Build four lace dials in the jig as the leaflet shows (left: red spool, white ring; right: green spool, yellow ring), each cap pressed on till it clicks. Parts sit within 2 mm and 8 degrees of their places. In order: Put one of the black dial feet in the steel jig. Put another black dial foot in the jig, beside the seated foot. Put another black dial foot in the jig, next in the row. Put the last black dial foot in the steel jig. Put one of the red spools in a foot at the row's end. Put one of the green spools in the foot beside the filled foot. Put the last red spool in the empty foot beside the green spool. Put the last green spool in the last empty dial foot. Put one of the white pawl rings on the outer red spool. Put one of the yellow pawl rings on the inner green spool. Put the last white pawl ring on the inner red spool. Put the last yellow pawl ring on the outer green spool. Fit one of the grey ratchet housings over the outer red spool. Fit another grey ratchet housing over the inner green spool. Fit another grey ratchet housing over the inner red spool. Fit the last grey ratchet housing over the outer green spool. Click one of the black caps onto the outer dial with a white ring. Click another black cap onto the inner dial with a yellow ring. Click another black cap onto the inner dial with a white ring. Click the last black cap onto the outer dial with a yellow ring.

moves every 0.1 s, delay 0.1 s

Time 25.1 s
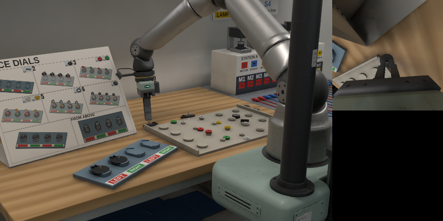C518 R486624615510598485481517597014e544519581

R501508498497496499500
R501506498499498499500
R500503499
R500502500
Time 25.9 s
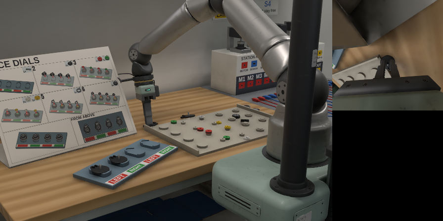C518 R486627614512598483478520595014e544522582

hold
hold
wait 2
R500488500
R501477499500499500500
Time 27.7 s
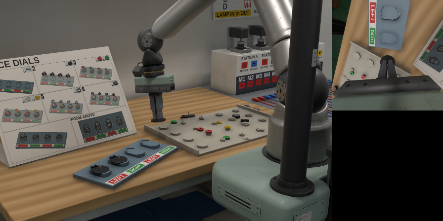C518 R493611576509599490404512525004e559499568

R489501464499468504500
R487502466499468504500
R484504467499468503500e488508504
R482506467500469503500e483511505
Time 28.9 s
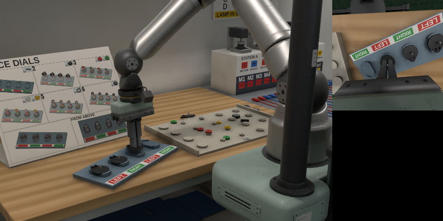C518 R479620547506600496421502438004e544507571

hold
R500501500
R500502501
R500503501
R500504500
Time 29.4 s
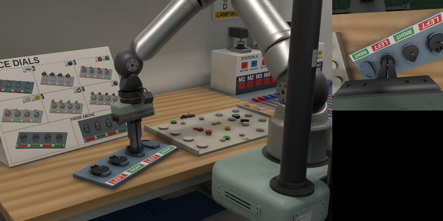C518 R479621547506600496421502439004e544507571

R500503500
R499502500
R499501501501499502500
R499501501503499504500
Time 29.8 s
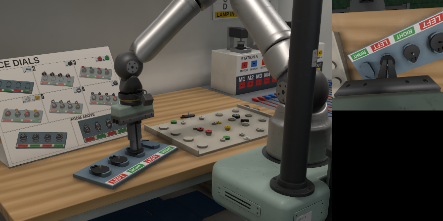C518 R479622547506600496421502438004e543508571

R500501500503500505500
R500502500502500504500
hold
hold
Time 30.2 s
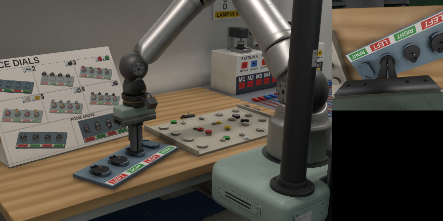C518 R479623548500600500422500438004e544505569

hold
R500500500500500500510
hold
hold
hold
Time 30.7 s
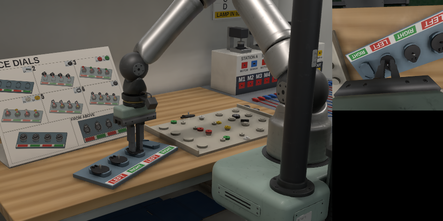C518 R479623548500600500422500438014e544505569

R500494500
R500483500
R503477506500503500500
R507477516500509500500
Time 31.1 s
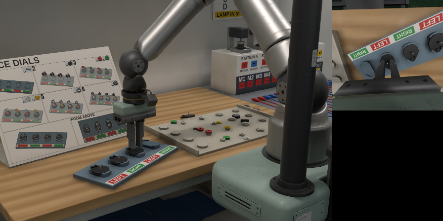C518 R479620548500600500422500438014e546504568

R509481524499515499500
R510485528499521499500
R511490530499526499500
R513492531499530498500
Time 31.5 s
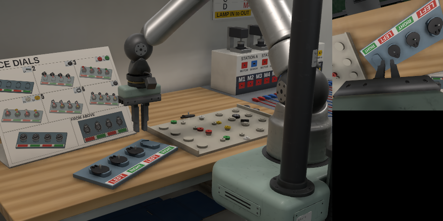C518 R482611557500600499410500456014e555499567

R512493531499531497500
R512494531499532497500
R512496531499532498500
R513496532499532498500
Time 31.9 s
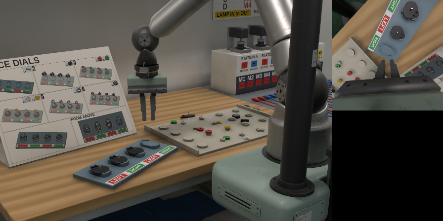C518 R489608572503600496400503508014e560496565

R512496531500532497500e506501503
R512497531500531496500e504502504
R513499532500531496500
R513499531500532496500
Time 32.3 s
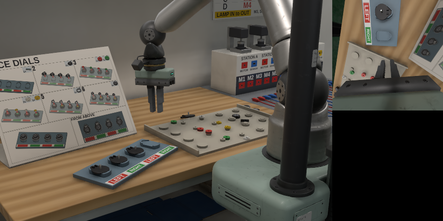C518 R494606586505600493416508554014e562496566

R512499531500532497500
R512499532500531496500
R513500532501531495500
R513500531501532495500
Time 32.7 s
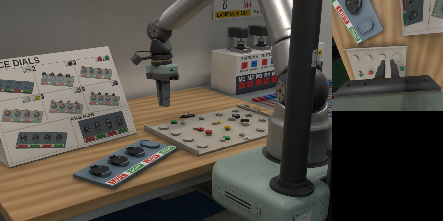C518 R500606600507599490452512587014e562498568

R513501530501532496500
R513502531501531495500
R513502532501531495500
R513502531501531495500
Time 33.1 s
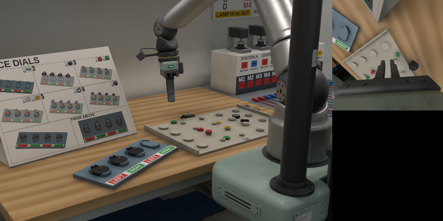C518 R505606612508599488494513599014e560501571

R513503531502531495500
R512505531502531494500
R513506531502531494500
R513508530502531494500
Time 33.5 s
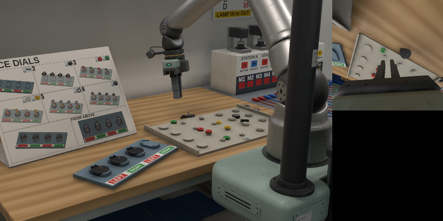C518 R511607626510598485542509590014e558506575

R514510528502529494500e496519515
R514515526502525495500
R512518519501518496500
R506518508501510498500
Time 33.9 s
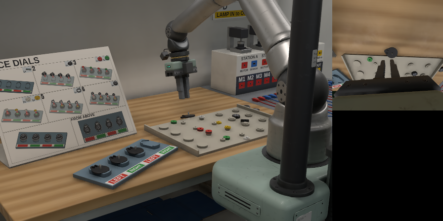C518 R518613639512598483579501561014e555516583

R503514501501504499500
R501508499
R500504500
hold
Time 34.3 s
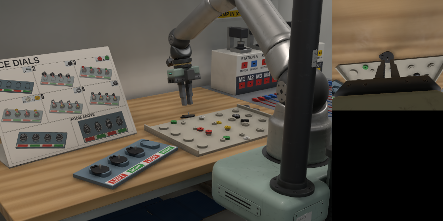C518 R519618640512598483583500556014e555517584

hold
R501505499500503499500
R502509499500506498500
R501510498500506498500
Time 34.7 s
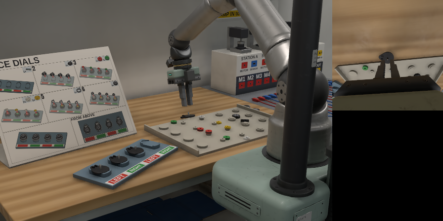C518 R519620640513598482584499554014e554519584

R501509498500506499500
R501510498500505499500
R502510498500504499500
R501507498
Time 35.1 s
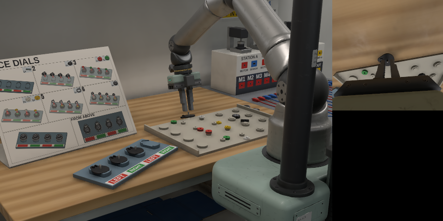C518 R520624640513597481588497547014e553520585

R501504499
hold
hold
R500500500500500500486
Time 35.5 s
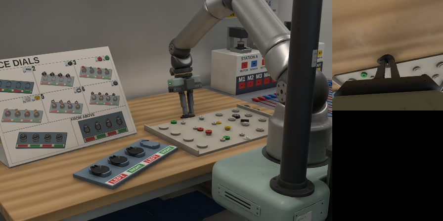C518 R520626639513597481589497546014e553520585

hold
hold
hold
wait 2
R499488501
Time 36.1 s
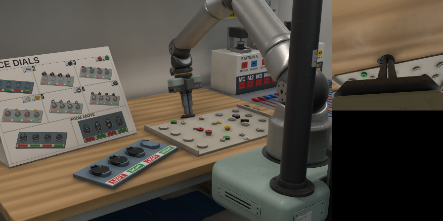C518 R520626639513597481589497546004e553521585

R497477499500501500500
R493475486501503500500
R488478473501506499500
R484482463502510498500
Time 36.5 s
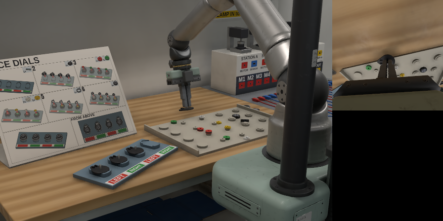C518 R518617635513597482590496543004e553515582

R482486457503513498500
R482490454504516499500
R482492454505517499500
R482495454505518499500
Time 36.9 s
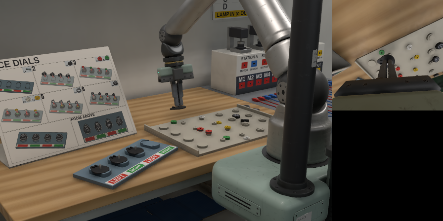C518 R510612616511598484597492522004e550503570

R481496453504518499500
R482497453504518499500
R482498453504518499500
R482500453504518499500e494487474
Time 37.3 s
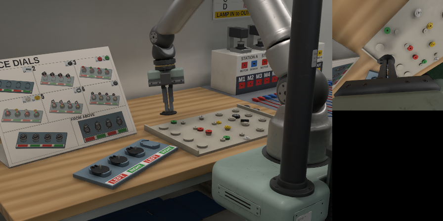C518 R502610596509599489599490494004e546494556

R482502454504518499500e494489476
R482504454504518500500
R482506454504518500500
R484509460504516500500
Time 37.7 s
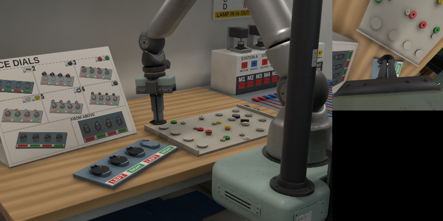C518 R494611575508599493594490466004e543489544

R487513468503513500500
R493515480501508501500
R498516492500503501500
R499511499500501500500
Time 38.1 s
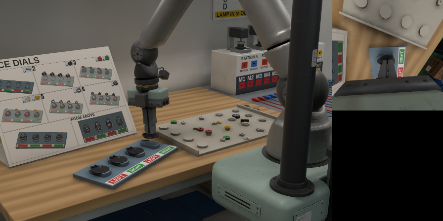C518 R489617563506600495587492451004e537489538

R499506500
R500503500
hold
hold
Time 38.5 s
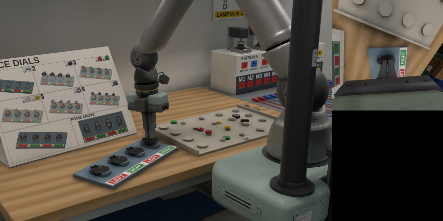C518 R489620563507600495587492451004e535491539

hold
R500500500
R500502500500499500500
R500503500
R500504500
hold
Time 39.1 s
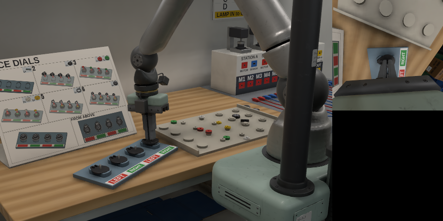C518 R489621563507600495587492452004e534491540

R499501500501500501500
R499501500502500503500
R500501500503500504500
R500501500503500504500
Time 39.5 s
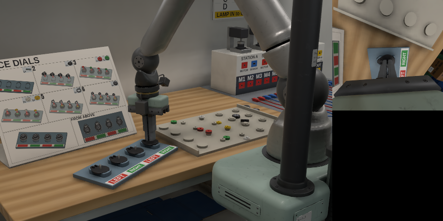C518 R489622563504600497587495451004e535491539

R500502500502500503500
R500502500501500502500
hold
R500501500
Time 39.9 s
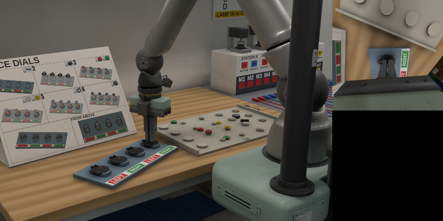C518 R489622563500600500587500451004e536490538

hold
hold
R500501500500500500510
R500500500
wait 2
R500494500
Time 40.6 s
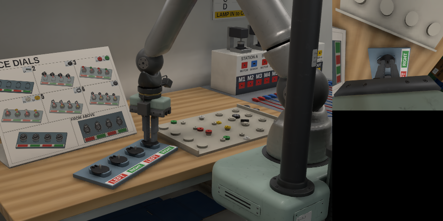C518 R489622563500600500587500451014e536490538

R501483500
R508475504500500500517
R518475511
R527479517
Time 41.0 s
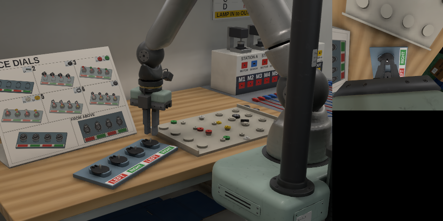C518 R490616564500600500587500451019e540487536

R533485520500499500500
R535490521
R535494522
R536496522
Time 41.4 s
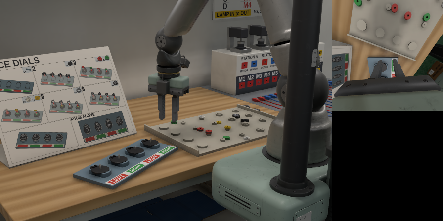C518 R504608572499600500588501452031e551482534

R536499522
R536502522500499500500
R535504522
R534508521
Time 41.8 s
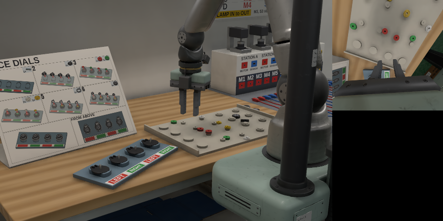C518 R520608581499600500588501453031e558481536

R531514518500499499500
R522518513
R511518507
R503514502
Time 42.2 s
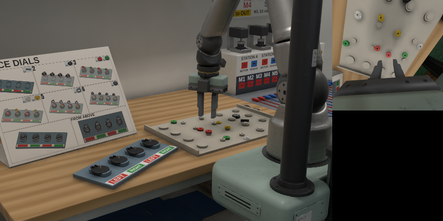C518 R533613589500600500589500454031e560483542

R500509500
R500504500
hold
hold
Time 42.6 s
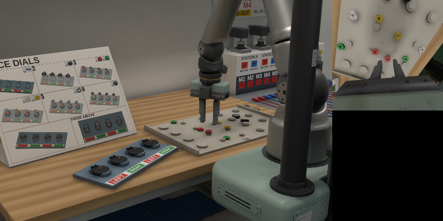C518 R533618590500600500589500454031e558484545

R499507500
R499515500
R500516500
R500513499
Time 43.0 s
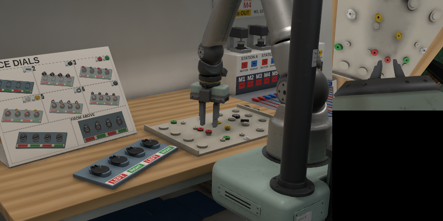C518 R533622590500600500589500454031e556487549

R500509500
R500505500
R500502500
hold
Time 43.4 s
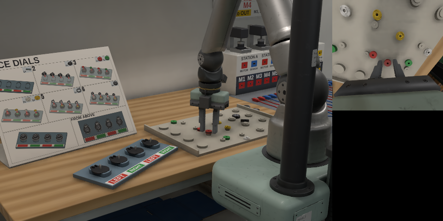C518 R533625590500600500589500454031e555488551

hold
R500500500500500500480
hold
hold
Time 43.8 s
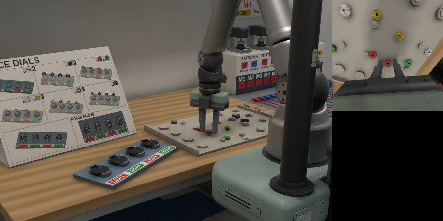C518 R533625589500600500589500454020e555488551

hold
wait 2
R500488499
R497477497
R488476488500498500500e509488479
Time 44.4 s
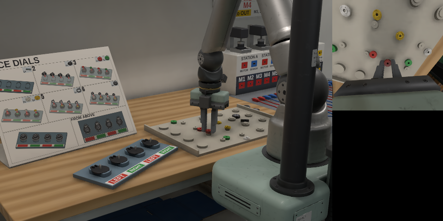C518 R533623589500600500589500454020e556487549

R478480479500494500500
R472484471500491500500
R467487467500489500500
R465490466500486500500
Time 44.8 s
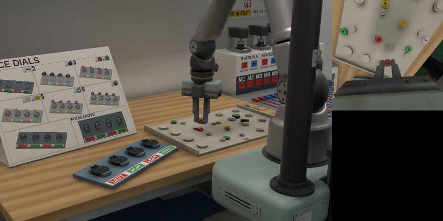C518 R525614581500600501592500461019e558482539

R465493465499485500500
R465494465499484500500
R464495466500484500500
R465496466500484500500
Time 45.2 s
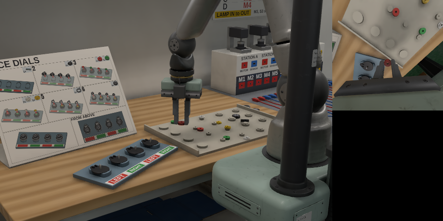C518 R509611566500600500598500483019e554481532

R465497465499485500500
R464498465499485501500
R465499465500484501500
R465500465500484500500
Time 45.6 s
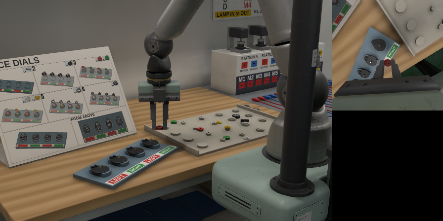C518 R493609551500600500600500506019e548482529

R464500465500484500500
R464501465500484500500
R465502465500484500500
R465505465500485501500
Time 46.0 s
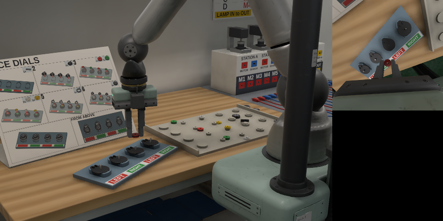C518 R477609535500600500595500531019e539485527

R466507466499485501500
R470509470499486500500e475515500
R475512475500489500500e476515500
R484515484500493500500
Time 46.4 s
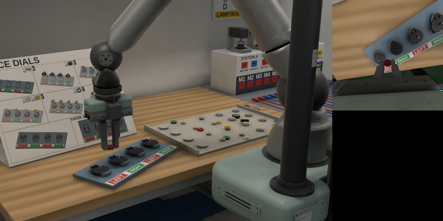C518 R463612521500600500586500552019e528491526

R493515493500497501500
R498511499
R500506500
hold
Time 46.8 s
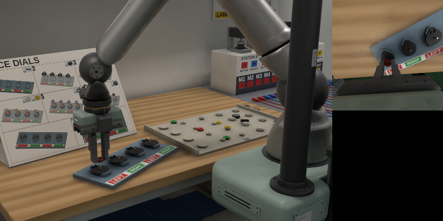C518 R458618516500600500582500557019e521495526

hold
hold
R500501500
R500503500
R500504500
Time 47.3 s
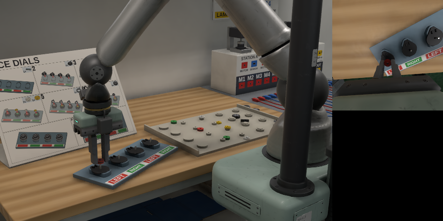C518 R458619516500600500582500557019e521496526

R500504500
R500505500
R500506500
R500506500
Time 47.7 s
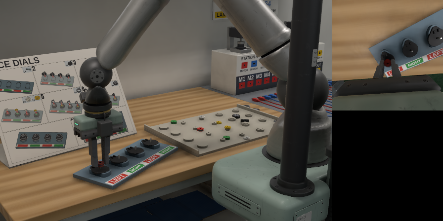C518 R458621516500600500582500557019e520496526

R500505500
R500504500
hold
R500501500
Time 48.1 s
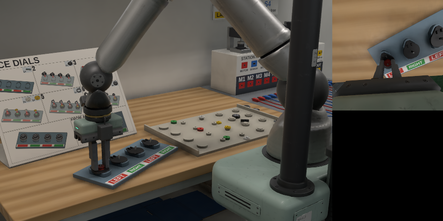C518 R458623517500600500582500557019e519498526

hold
hold
R500501500500500500510
R500500500
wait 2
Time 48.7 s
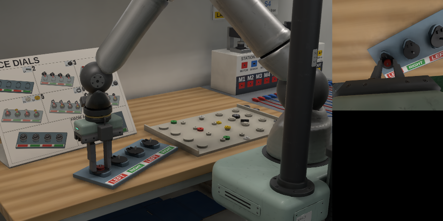C518 R458623517500600500582500557029e519498526

R500494500
R501483501
R509477506500501500500
R520479515500503500500
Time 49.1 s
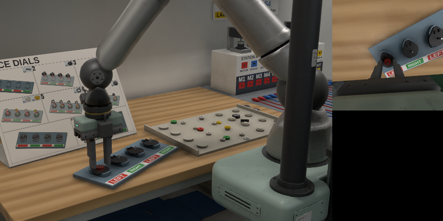C518 R458620517499600500582500557029e521496526

R531484523500505499500
R537488528500508499500
R540491530500510500500
R541493530500511500500
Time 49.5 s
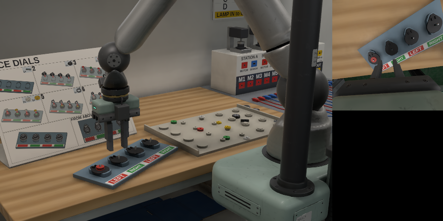C518 R471612526500600500586500550029e533488527

R542495530500512500500
R542496531500512499500
R541497531500512499500
R541498531500512500500
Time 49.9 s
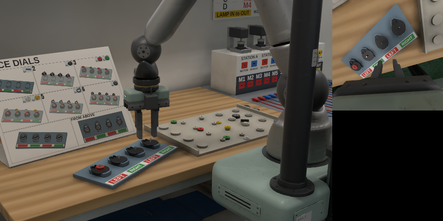C518 R489609539500600500594500534029e547482527

R541499530500512500500
R542500531500512499500
R542500531500512499500
R541501531500512500500
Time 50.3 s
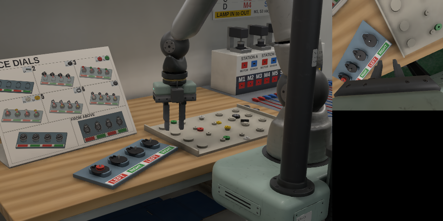C518 R508609552500600500599500516029e557479527

R541502530500512500500
R541503530500512499500
R542505531501511499500
R542507531501511500500
